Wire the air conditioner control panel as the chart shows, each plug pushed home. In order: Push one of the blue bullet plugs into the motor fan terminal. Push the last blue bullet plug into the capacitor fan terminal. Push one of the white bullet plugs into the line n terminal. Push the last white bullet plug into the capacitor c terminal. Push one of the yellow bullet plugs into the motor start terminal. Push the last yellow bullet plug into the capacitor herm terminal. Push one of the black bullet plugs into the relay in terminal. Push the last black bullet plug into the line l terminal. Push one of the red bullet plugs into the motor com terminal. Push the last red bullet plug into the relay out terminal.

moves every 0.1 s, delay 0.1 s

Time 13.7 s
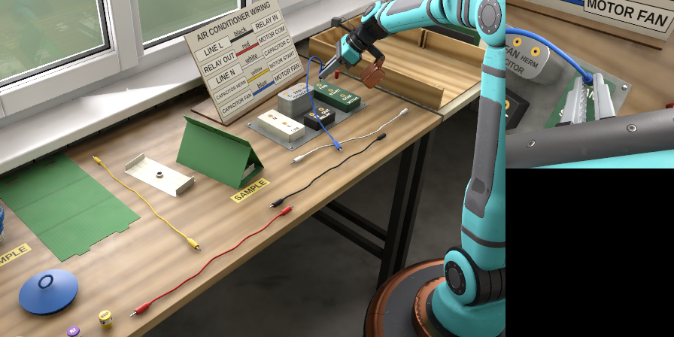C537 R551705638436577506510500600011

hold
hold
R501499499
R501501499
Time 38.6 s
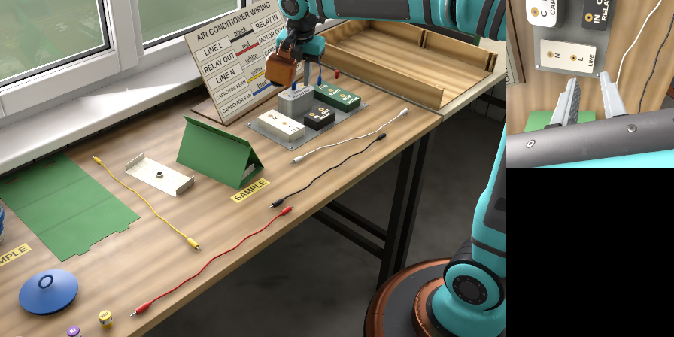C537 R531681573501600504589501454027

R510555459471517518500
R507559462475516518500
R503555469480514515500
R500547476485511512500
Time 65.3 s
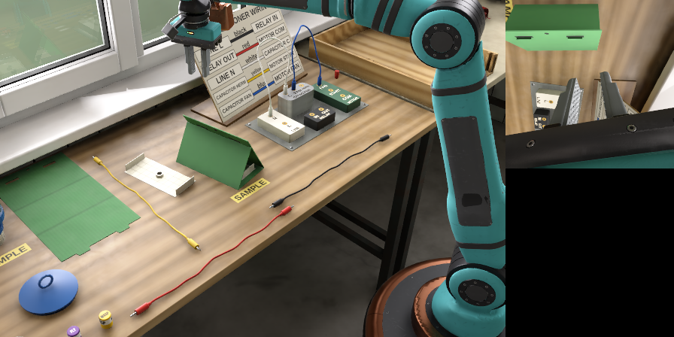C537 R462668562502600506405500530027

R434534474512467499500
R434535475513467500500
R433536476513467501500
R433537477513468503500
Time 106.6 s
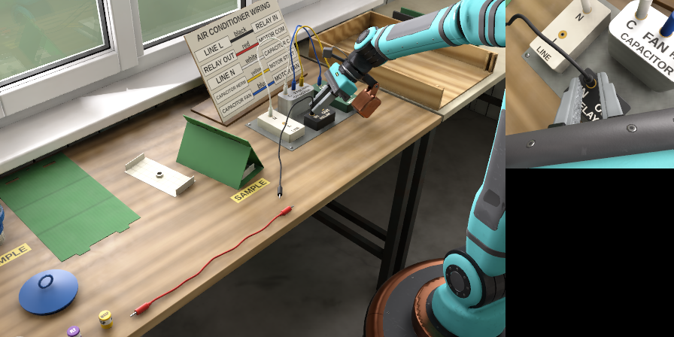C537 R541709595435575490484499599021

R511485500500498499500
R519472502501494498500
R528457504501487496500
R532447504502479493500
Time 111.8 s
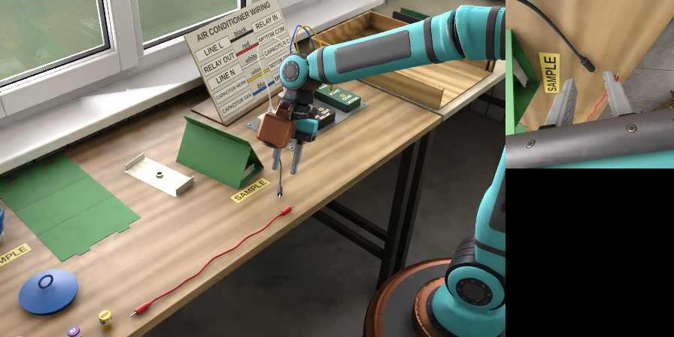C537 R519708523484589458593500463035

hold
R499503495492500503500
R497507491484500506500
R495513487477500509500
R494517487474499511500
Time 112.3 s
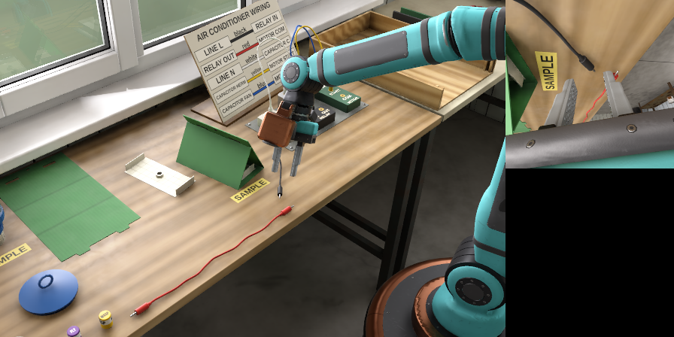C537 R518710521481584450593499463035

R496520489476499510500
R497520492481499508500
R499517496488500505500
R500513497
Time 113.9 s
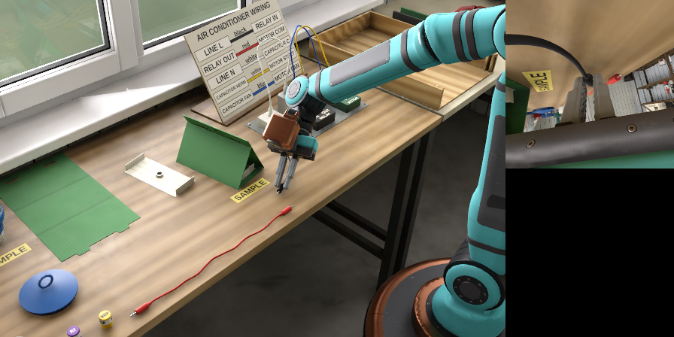C537 R517716519472566430593499463011

R507441529514509494500
R506433534516511492500
R504429538518513491500
R501427540518514490500
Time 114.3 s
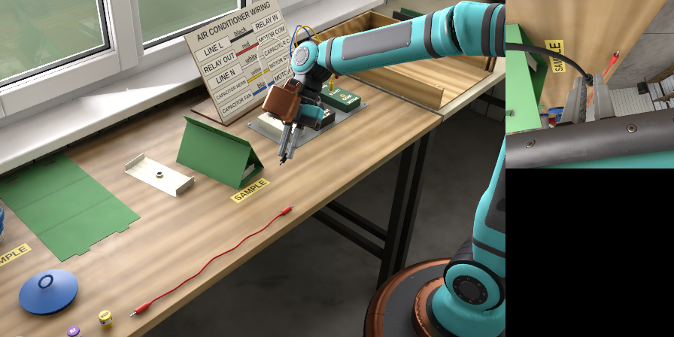C537 R519698528471578444589499454011

R499427543519515488500
R497429545519515487500
R495431548519516486500
R494435550520516484500
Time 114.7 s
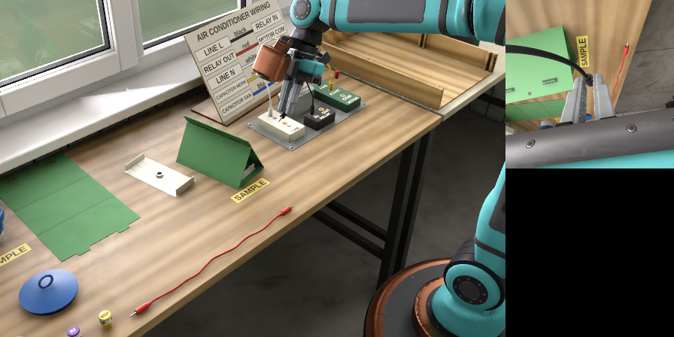C537 R518673544476592468579499438011

R491441553521518482500
R489450556521519479500
R487467557521521476500
R487487556521523473500
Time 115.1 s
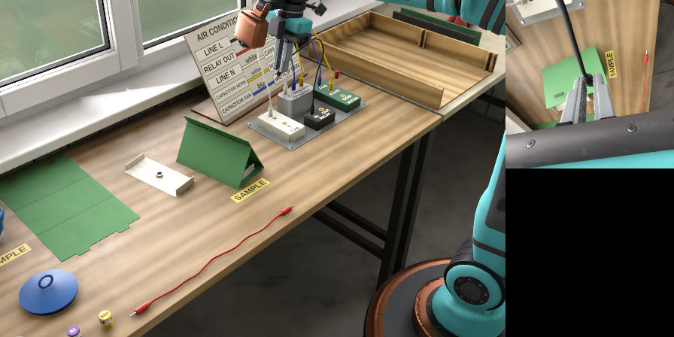C537 R515657559490599490567499425011

R487512549520523472500
R489534541518522471500
R492552532516521471500
R495564526513520472500
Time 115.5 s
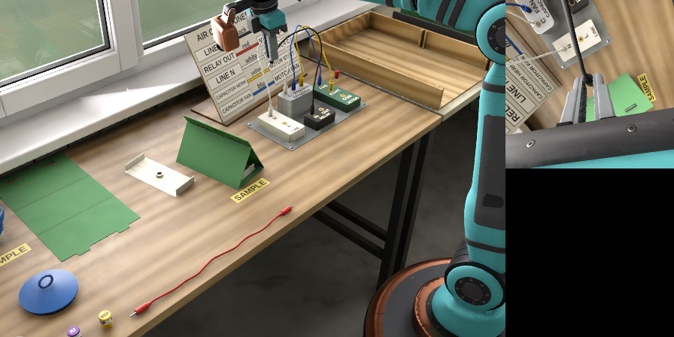C537 R511661575520598509545499411011

R498572520511518474500
R501574517508516476500
R504571513506513479500
R506564511504511482500
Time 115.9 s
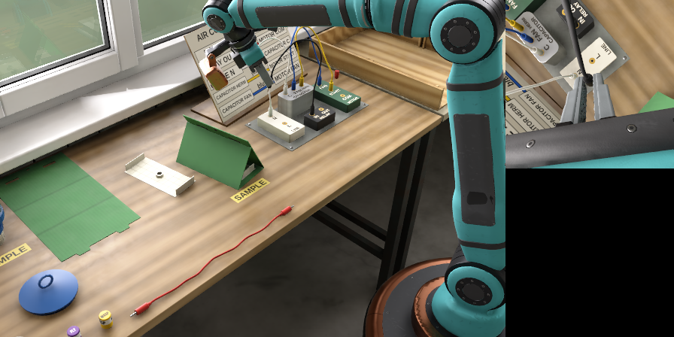C537 R510684582549586513526500404011

R507552509503508487500
R508539507502506491500
R506524504
R504512502501502497500
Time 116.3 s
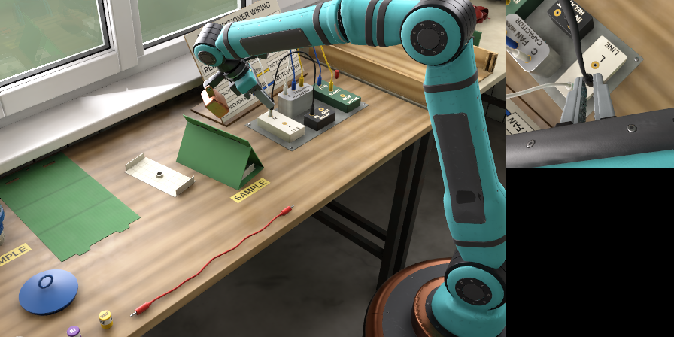C537 R513701585563577511517500401011

hold
hold
hold
hold
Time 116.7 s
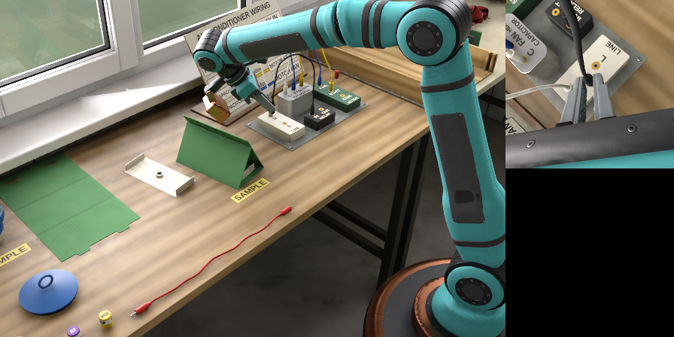C537 R513702585564576511516500401011

R510501498
R518503497
R524506497500500501500
R523507497
R517506498
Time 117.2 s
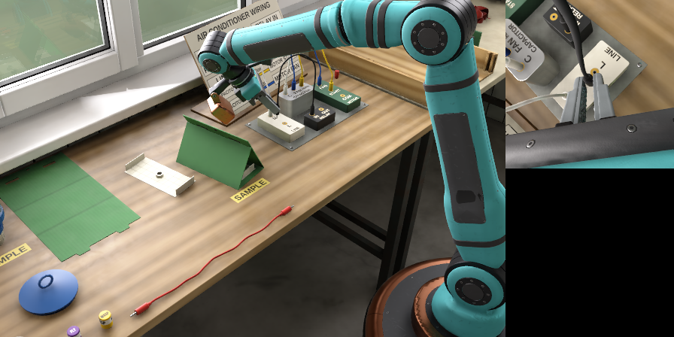C537 R517703584564576510516500401011

R510505498
hold
hold
hold
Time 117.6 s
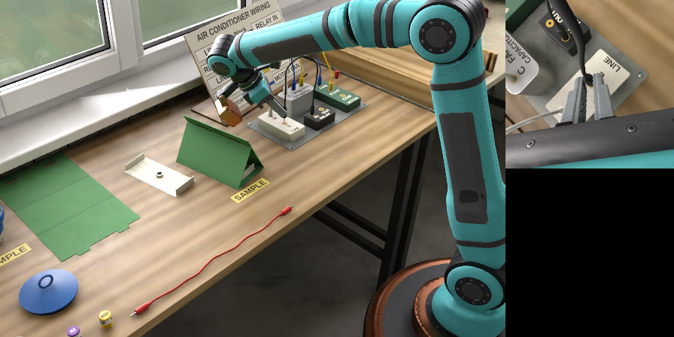C537 R521705584563577510516500401011

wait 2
R501502500
R501504500
R501506500
R501506499
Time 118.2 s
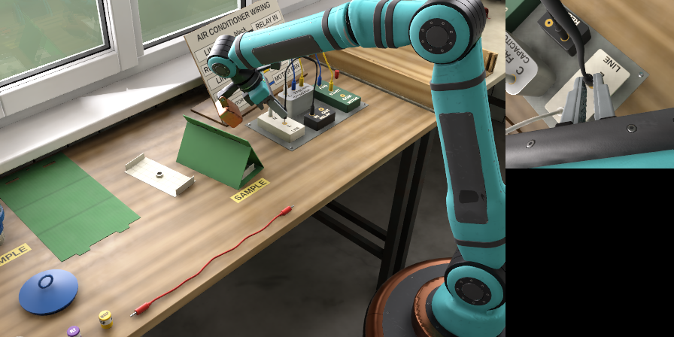C537 R521706584563577510516500401011

R501506499
R501507499
R501507500
R501508500
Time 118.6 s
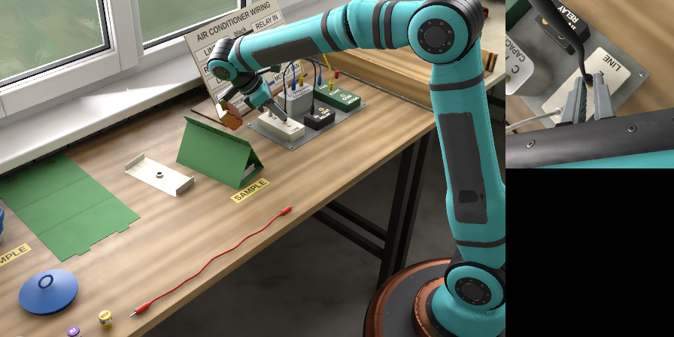C537 R521708584563577511516500401011

R501509500
R501510500
R501511500
R501512500
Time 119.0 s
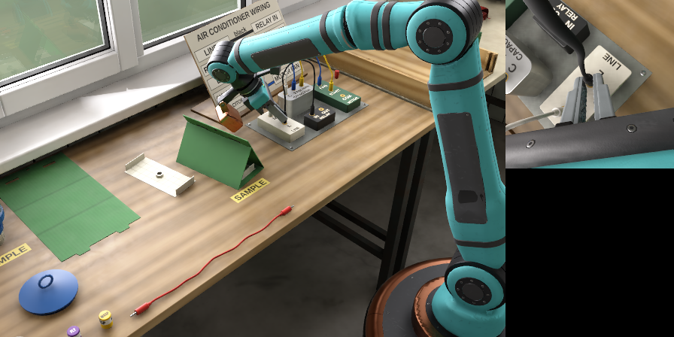C537 R521710584564576511516500401011

hold
hold
R501503500
R501498499500500501500
R501497499
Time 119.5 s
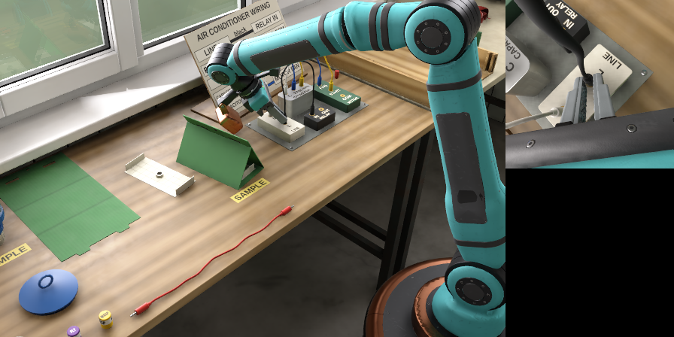C537 R521710584564576511516500401011

hold
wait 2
R501498499
hold
hold
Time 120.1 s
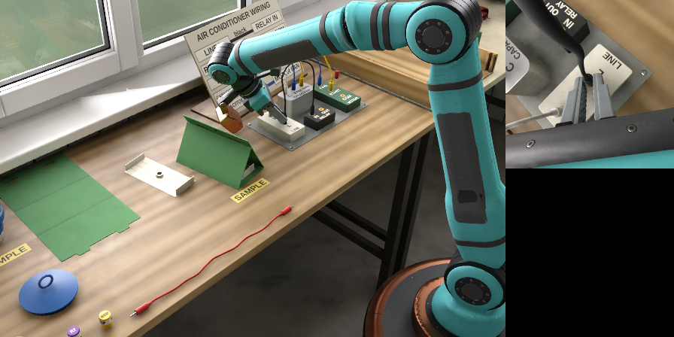C537 R521710584564576511516501401011

hold
R501498499500500500511
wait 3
R498496499
R492487495500501500500
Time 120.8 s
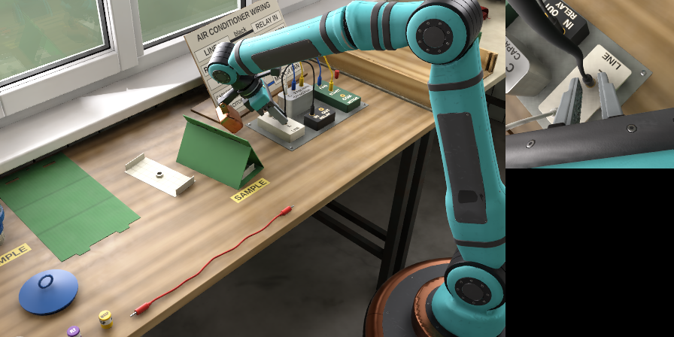C537 R521710584564576511516501401022

R483474490499503502500
R473459485499506504500
R466446482499511508500
R461438481499517511500
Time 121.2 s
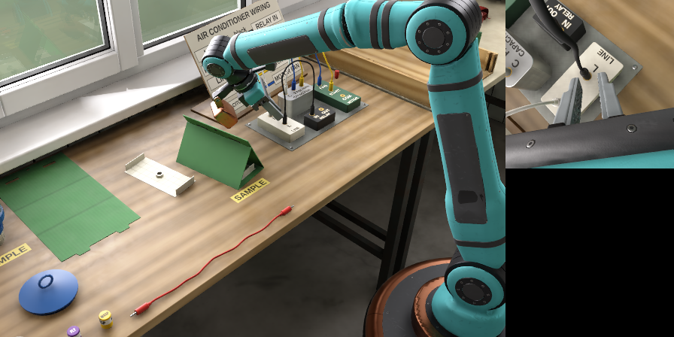C537 R515702581562578508513500401022

R460434480500523514505
R462435480501528517500
R466437479503532518500
R470442477504535519500
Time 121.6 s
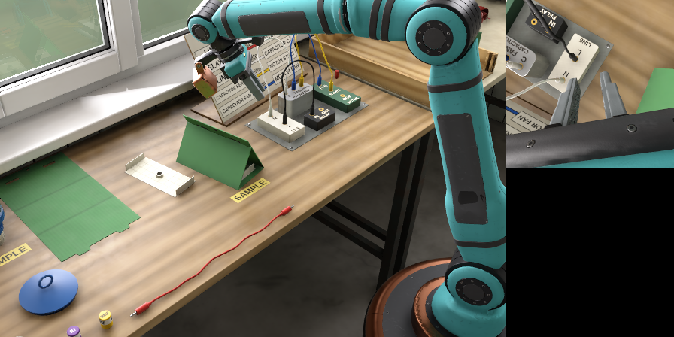C537 R503682575549587495488501401027

R476449473506537519500
R482458467508539518500
R489468460509540517500
R495480452510541515500
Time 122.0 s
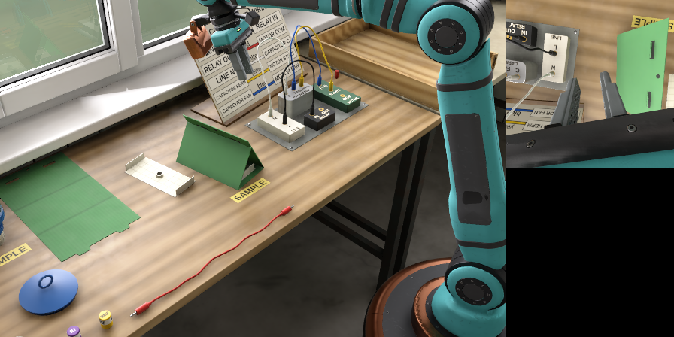C537 R495668567530595486454501411027

R501491446510540513500
R507500442511540510500
R511507440511539509500
R513513439512539507500
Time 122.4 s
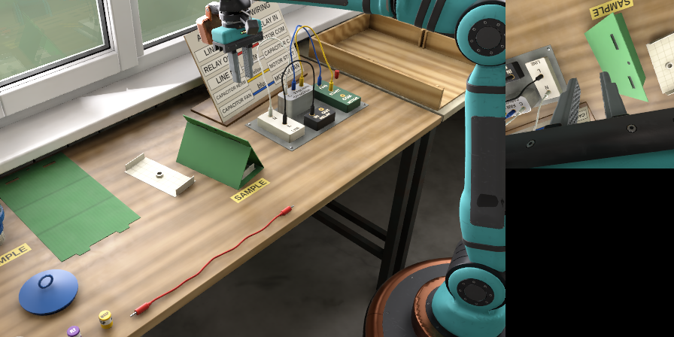C537 R495664551510599489421501439027

R514518439513539506500
R515522440514538505500
R516526442515538503500
R518529444515537502500
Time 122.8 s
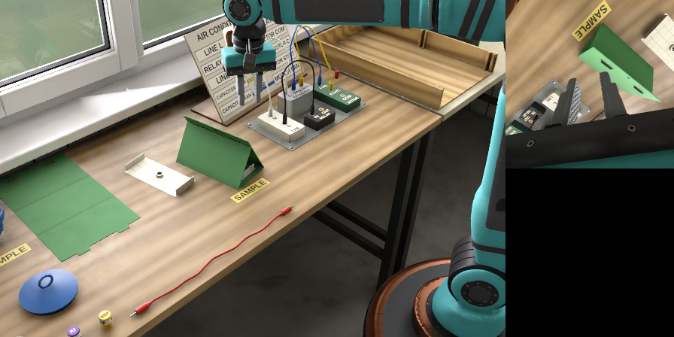C537 R499669532501600502402501478027

R518533446515537500500
R519536448515537498500
R520540450515537497500
R521544454515538495500
